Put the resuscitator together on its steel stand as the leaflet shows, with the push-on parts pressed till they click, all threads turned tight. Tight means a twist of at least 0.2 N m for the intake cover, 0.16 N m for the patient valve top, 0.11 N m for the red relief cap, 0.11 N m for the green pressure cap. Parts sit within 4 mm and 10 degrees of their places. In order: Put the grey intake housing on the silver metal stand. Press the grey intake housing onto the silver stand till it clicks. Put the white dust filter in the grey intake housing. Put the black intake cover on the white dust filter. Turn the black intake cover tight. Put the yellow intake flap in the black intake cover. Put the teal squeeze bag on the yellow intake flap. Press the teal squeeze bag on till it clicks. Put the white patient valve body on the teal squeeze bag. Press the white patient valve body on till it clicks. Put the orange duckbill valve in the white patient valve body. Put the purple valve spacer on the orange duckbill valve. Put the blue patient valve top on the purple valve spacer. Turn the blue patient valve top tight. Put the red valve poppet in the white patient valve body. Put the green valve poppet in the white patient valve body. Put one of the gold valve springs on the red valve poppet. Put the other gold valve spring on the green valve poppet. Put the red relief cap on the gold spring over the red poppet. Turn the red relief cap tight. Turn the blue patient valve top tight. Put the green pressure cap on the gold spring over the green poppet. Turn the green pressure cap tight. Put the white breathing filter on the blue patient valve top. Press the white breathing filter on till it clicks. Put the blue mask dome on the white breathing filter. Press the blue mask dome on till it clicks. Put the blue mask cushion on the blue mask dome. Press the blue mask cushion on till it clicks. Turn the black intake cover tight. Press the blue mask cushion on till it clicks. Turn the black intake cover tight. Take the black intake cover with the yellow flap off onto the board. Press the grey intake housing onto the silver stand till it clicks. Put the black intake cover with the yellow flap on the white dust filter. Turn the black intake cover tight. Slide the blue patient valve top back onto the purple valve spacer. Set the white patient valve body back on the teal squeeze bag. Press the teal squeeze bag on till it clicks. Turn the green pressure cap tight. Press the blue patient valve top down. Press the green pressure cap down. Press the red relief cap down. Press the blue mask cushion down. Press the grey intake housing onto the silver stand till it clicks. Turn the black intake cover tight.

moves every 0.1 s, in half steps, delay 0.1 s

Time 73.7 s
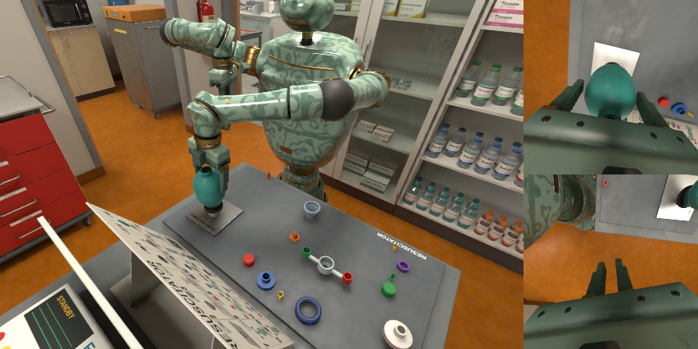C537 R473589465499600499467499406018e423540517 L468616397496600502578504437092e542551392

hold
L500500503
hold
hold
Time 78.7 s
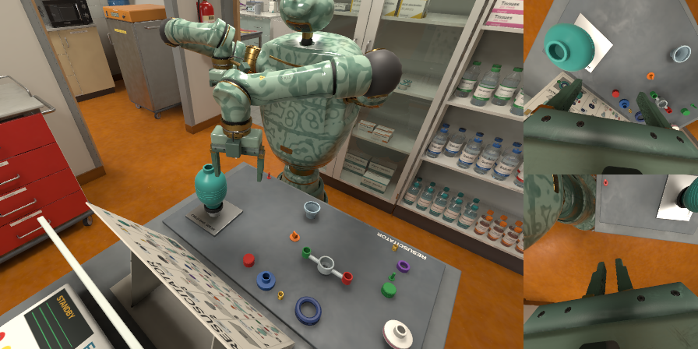C537 R473589465500600499467499406018e423540517 L493603381499600500599501490098e565536384

L572542460500462500500
L573542458500462500500
L572542457500462500500
L572542457500462500500e563534479
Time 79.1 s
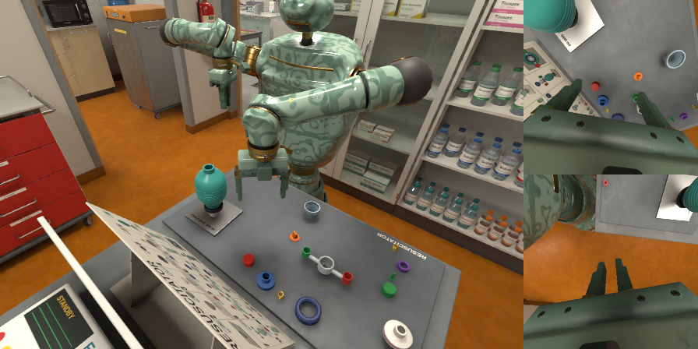C537 R473589465500600499467499406018e423540517 L508612372499600500598501518098e578539380

L572544457501462499500
L572544457500462497500
L572542457499462499500
L572542457500462500500e563536490
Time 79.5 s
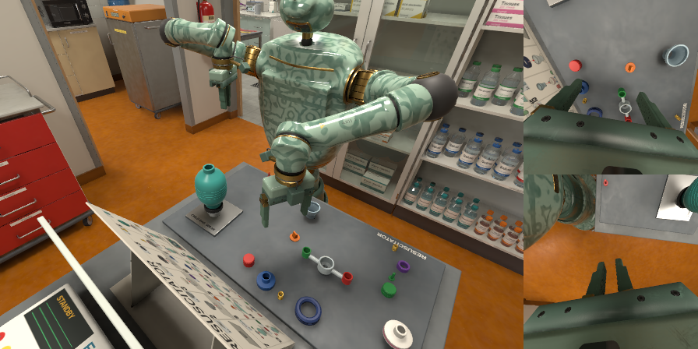C537 R473589465500600499467499406018e423540517 L523621362500600500590500544098e591545377

L572542457500462500500e562540496
L572542457500462500500
L570540458499464499500
L565538464499468499500
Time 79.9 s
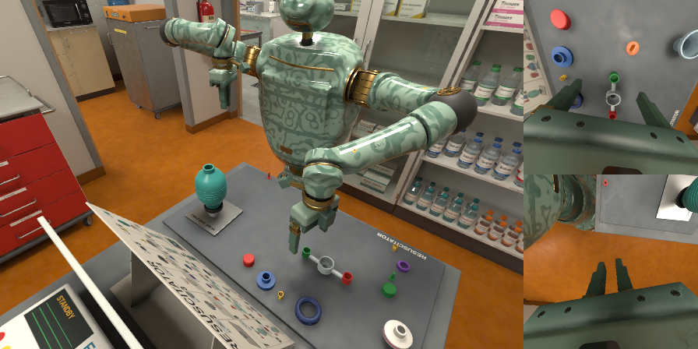C537 R473589465500600499467499406018e423540517 L537630353499600500574500567098e603552377

L553534469500472500500
L534530481500482500500
L519524491500492500500
L506514497
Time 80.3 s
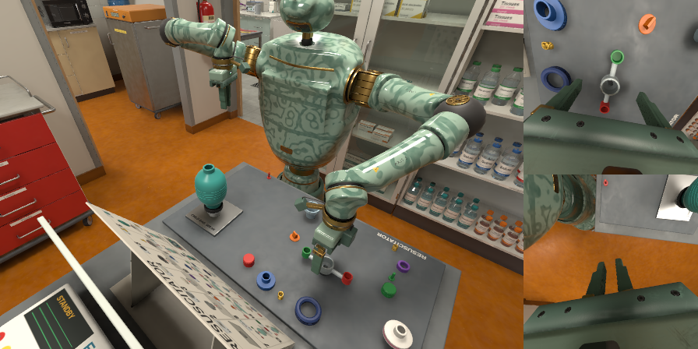C537 R473589465500600499467499406018e423540517 L545637348499600501564500577098e607556377

hold
hold
hold
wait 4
L500518500499500499460
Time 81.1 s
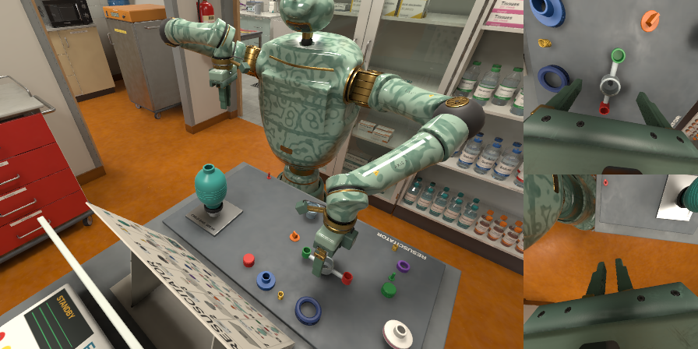C537 R473589465500600499467499406018e423540517 L545637348499600500564500577098e607556377

L501536499499500499460
L501540499499500499460
L501530499500500500489
L500516500
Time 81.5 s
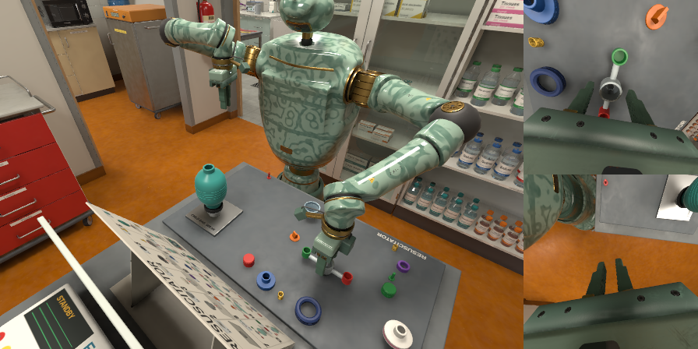C537 R473589465500600499467499406018e423540517 L545644348500600500564500577051e605559376

hold
hold
hold
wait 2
L501500501500500500485
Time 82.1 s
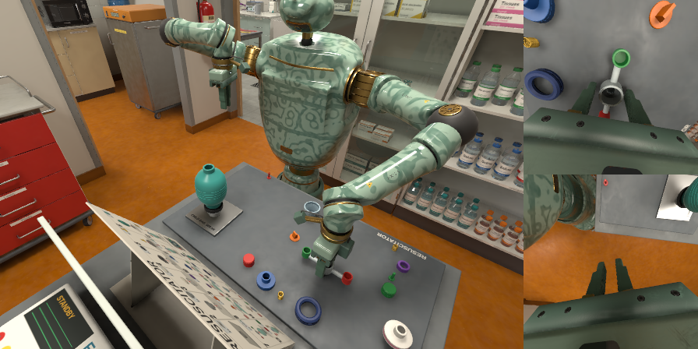C537 R473589465500600499467499406018e423540517 L545645348500600500564500577051e605560376

hold
hold
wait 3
L500490500
L500474500
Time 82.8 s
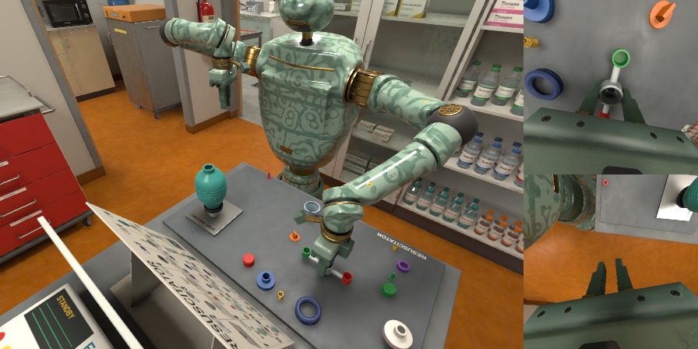C537 R473589465500600499467499406018e423540517 L545645348500600500564500577039e605559376

L499460501500506500500
L497452503500520500500
L491450505501530501500
L486452511501536501500
